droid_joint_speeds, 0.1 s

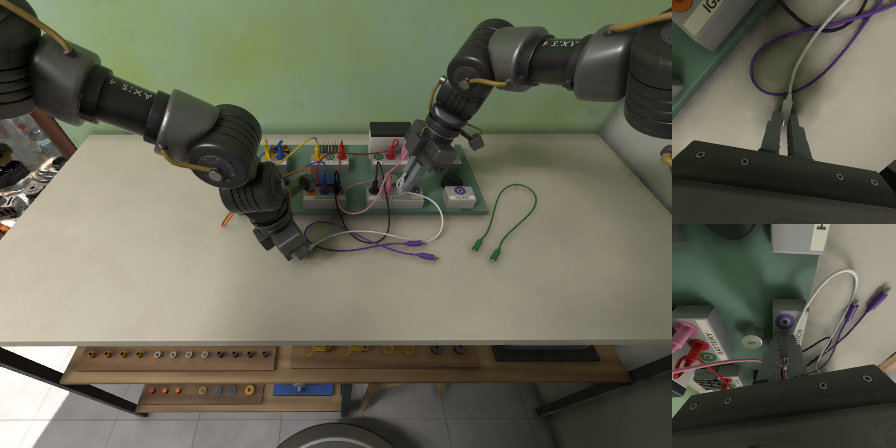R joints 104 17 -123 66 -53 39 43, 634 -150 68, -9 34 -94, -96 -27 0, 11. L joints 107 15 -126 112 -43 -5 -54, 493 77 14, 14 -22 -96, -84 -54 0, 11. Torso joints 644. Base. Camera 126 0 535, 64 0 -77, 0 -100 0

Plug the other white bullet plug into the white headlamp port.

[0.00, 0.00, 0.00, 0.00, 0.00, 0.00, 0.00, 1.00, 0.00, 0.00, 0.00, 0.00, 0.00, 0.00, 0.00, 1.00, 0.000, 0.000, 0.000, 0.00]
